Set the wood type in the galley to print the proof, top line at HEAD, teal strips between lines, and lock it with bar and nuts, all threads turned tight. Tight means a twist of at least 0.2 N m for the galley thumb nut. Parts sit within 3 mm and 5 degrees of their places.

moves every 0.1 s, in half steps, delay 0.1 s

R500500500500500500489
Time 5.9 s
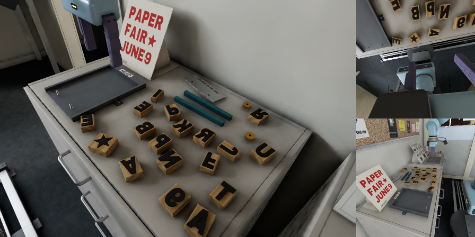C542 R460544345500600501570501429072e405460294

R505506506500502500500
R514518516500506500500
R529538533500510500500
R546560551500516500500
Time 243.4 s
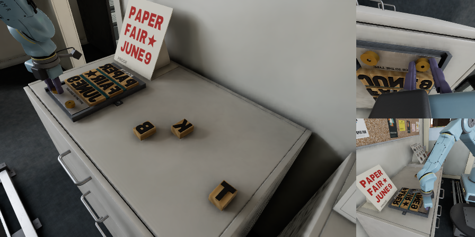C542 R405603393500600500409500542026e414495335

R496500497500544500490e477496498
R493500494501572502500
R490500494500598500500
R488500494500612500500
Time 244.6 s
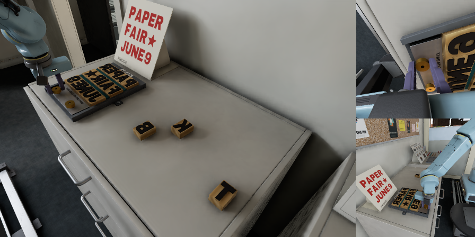C542 R399603394499600501584500555026e388497334

R497500508500616500500
R500500509500616500500
R503500507498614501500e452534505
R505500506498616501500
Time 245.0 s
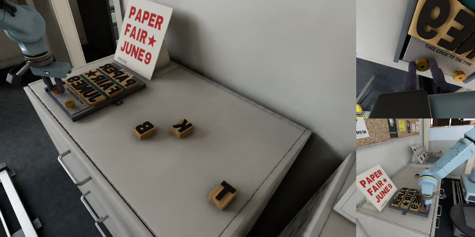C542 R399603397499600501596501472026e377502335

R507500506498614501500
R509500505498616501500
R510500502498616501500e462540505
R509500500500616500500e462542505
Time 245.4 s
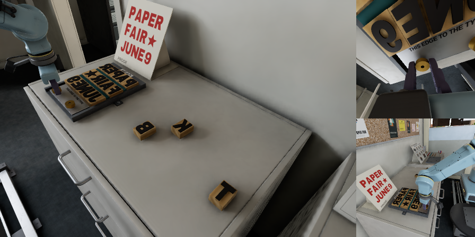C542 R400603398500600501551501414026e368510336

R510500498501616502500e464542504
R509500496501616502500
R508500494500612500500
R507500492501616502500
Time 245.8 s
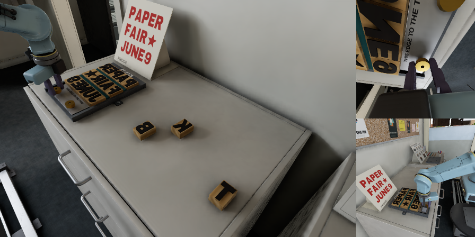C542 R403603398500600500458500409026e361519337

R506500490501616502500e469546499
R504500489500616500500
R501500488500616500500
R499500489502614499500
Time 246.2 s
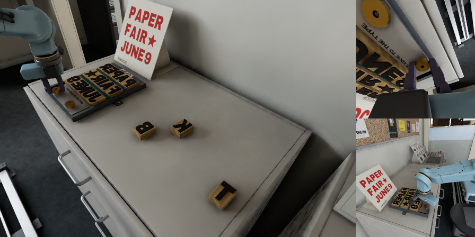C542 R405603396499600500404499474026e354529337

R498500490502614499500
R496500491502604499500e473550495
R497500493502586499500e479548497
R498500496502558499500
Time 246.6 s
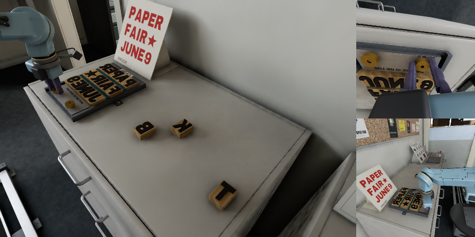C542 R404603393499600500414499551026e349538336

R499500498500528500500
hold
hold
R505500497500498500512
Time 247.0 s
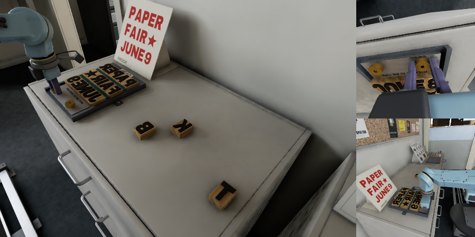C542 R404603393499600500425499567026e347542336

R508502494500494500500
R510502498500470500500
R509502505500442500500
R508500512500414500500
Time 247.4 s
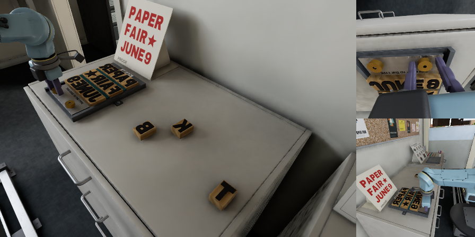C542 R405604393499600501419499559038e348541336

R507500514500396500500
R501500517500386500500e529456506
R497498517500384500500e527462505
R492498517500388500500e528458502
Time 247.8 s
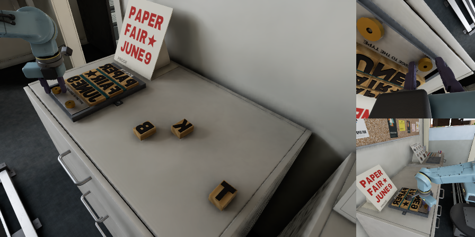C542 R406604396499600501402499479038e353532338

R492498515499384498500e532454502
R488500512499386498500e529458500
R485500510500388500500e529460500
R483500506498386501500e528460498
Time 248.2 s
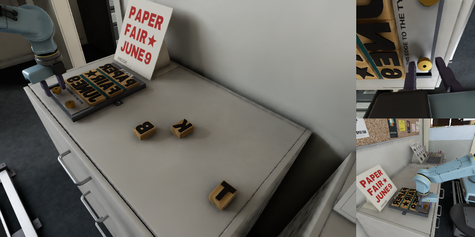C542 R404604399500600501453501412038e359522338

R484500503500386500500e526460494
R482500500500386500500
R482498495500388500500
R485498492500388500500
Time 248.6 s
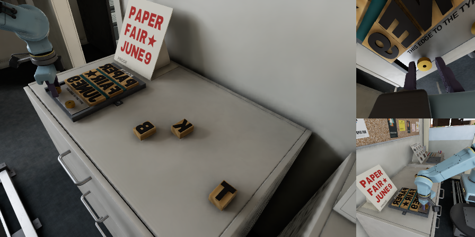C542 R400604399499600501527501404038e366513337

R488498488499388498500e531464492
R489500485499384498500e531466492
R492500484500386500500e537466494
R499500483500388500500
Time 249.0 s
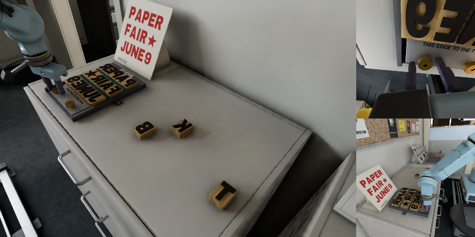C542 R397603397500600501595501468038e373505335

R500500482500388500500
R503500483500386500500
R508500483499388498500
R511500486499388498500e547480496
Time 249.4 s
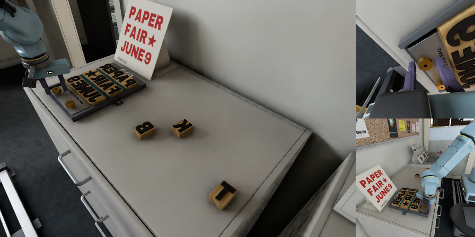C542 R398603393499600501587500550038e384498334

R515498489500386500500e550484498
R516500492500384500500e555486498
R517500494500388500500e555490500
R517502499500386500500e558496501
